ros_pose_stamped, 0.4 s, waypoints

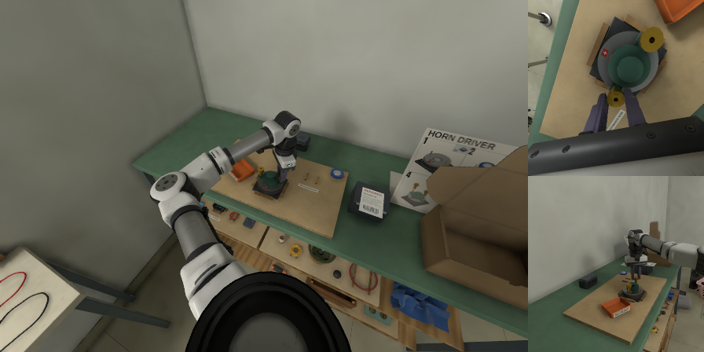R 752 -38 884, 0 1 -100, 95 32 0, 26. Base. Camera 249 4 1432, 67 3 -74, 5 -100 0
pose: {position: {x: 0.7516, y: -0.0385, z: 0.8844}, orientation: {x: -0.583, y: -0.813, z: -0.003, w: 0.004}}
gripper: {position: 0.0257}
base: {forward: 0.0000, left: 0.0000, turn_left: 0.000}

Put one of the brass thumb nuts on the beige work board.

pose: {position: {x: 0.7507, y: -0.0392, z: 0.8839}, orientation: {x: -0.657, y: -0.754, z: -0.003, w: 0.004}}
gripper: {position: 0.0407}
base: {forward: 0.0002, left: -0.0001, turn_left: 0.000}
